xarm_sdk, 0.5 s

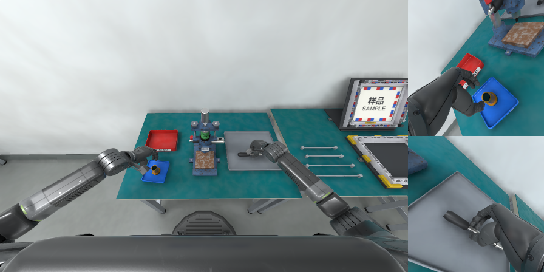R 464 -282 762, 0 0 -100, 100 0 0, 11, tips 15 32 125, 24 58 126, 6 59 126, -10 43 56, -22 42 51. L 371 257 833, 0 0 -100, -94 34 0, 40, tips 15 -19 124, 23 -74 125, 6 -74 125, -10 -40 66, -21 -39 60. Base. Head 0 52. Camera 68 0 1443, 61 0 -79, 0 -100 0
right.set_servo_cartesian([464.4, -281.9, 762.4, 179.8, -0.1, 89.9])
right.set_gripper_position(101)
right.move_thumb(15.1, 32.0, 125.3)
right.move_index(24.3, 58.2, 125.6)
right.move_middle(6.4, 58.5, 125.8)
right.move_ring(-10.0, 43.3, 55.6)
right.move_little(-21.8, 41.7, 50.6)
left.set_servo_cartesian([371.0, 257.5, 833.0, 180.0, -0.1, -110.0])
left.set_gripper_position(354)
left.move_thumb(15.2, -19.2, 124.0)
left.move_index(23.3, -73.8, 125.1)
left.move_middle(6.1, -74.5, 124.8)
left.move_ring(-10.0, -39.9, 65.9)
left.move_little(-21.3, -38.9, 59.9)
base.move(0.0, 0.0, 0.0)
head.move(-0.1, 52.0)

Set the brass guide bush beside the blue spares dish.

right.set_servo_cartesian([464.4, -282.0, 762.3, 179.8, -0.1, 89.9])
right.set_gripper_position(272)
right.move_thumb(15.1, 23.5, 124.0)
right.move_index(24.3, 69.3, 125.3)
right.move_middle(6.3, 69.3, 125.5)
right.move_ring(-9.9, 40.7, 63.5)
right.move_little(-22.0, 39.7, 55.9)
left.set_servo_cartesian([371.2, 257.5, 833.0, 179.9, -0.2, -110.0])
left.set_gripper_position(357)
left.move_thumb(15.3, -18.9, 124.0)
left.move_index(23.3, -74.0, 125.1)
left.move_middle(6.0, -74.6, 124.8)
left.move_ring(-10.0, -40.4, 65.6)
left.move_little(-21.1, -38.9, 60.2)
